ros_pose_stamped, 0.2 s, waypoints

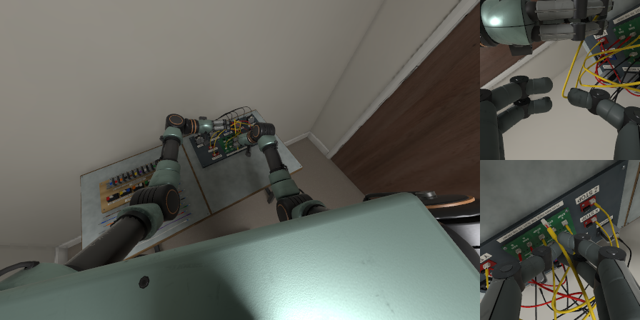R 605 -112 130, 42 36 -83, 2 91 41, 0, tips 0 -6 145, 12 5 147, -12 4 146. L 635 -72 243, 16 -89 -42, 51 44 -74, 15, tips 0 16 130, 12 -15 130, -12 -15 130. Base. Camera 121 -15 812, 50 -11 -86, -22 -98 0
right_pose: {position: {x: 0.6052, y: -0.1120, z: 0.1305}, orientation: {x: 0.055, y: 0.956, z: 0.203, w: 0.206}}
right_gripper: {position: 0.0000}
right_thumb: {thumb_x: 0.0000, thumb_y: -0.0058, thumb_z: 0.1450}
right_index: {index_x: 0.0115, index_y: 0.0054, index_z: 0.1465}
right_middle: {middle_x: -0.0115, middle_y: 0.0035, middle_z: 0.1458}
left_pose: {position: {x: 0.6345, y: -0.0718, z: 0.2429}, orientation: {x: 0.182, y: 0.823, z: -0.495, w: 0.208}}
left_gripper: {position: 0.0146}
left_thumb: {thumb_x: 0.0000, thumb_y: 0.0165, thumb_z: 0.1297}
left_index: {index_x: 0.0115, index_y: -0.0153, index_z: 0.1302}
left_middle: {middle_x: -0.0115, middle_y: -0.0152, middle_z: 0.1301}
base: {forward: 0.0000, left: 0.0000, turn_left: 0.000}

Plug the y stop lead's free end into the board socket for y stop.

right_pose: {position: {x: 0.6056, y: -0.1121, z: 0.1305}, orientation: {x: 0.055, y: 0.956, z: 0.202, w: 0.206}}
right_thumb: {thumb_x: 0.0000, thumb_y: -0.0010, thumb_z: 0.1428}
right_index: {index_x: 0.0115, index_y: 0.0013, index_z: 0.1451}
right_middle: {middle_x: -0.0115, middle_y: 0.0018, middle_z: 0.1447}
left_pose: {position: {x: 0.6348, y: -0.0727, z: 0.2426}, orientation: {x: 0.179, y: 0.825, z: -0.496, w: 0.205}}
left_gripper: {position: 0.0144}
left_thumb: {thumb_x: 0.0000, thumb_y: 0.0159, thumb_z: 0.1297}
left_index: {index_x: 0.0115, index_y: -0.0156, index_z: 0.1304}
left_middle: {middle_x: -0.0115, middle_y: -0.0155, middle_z: 0.1303}
base: {forward: 0.0000, left: 0.0001, turn_left: 0.000}
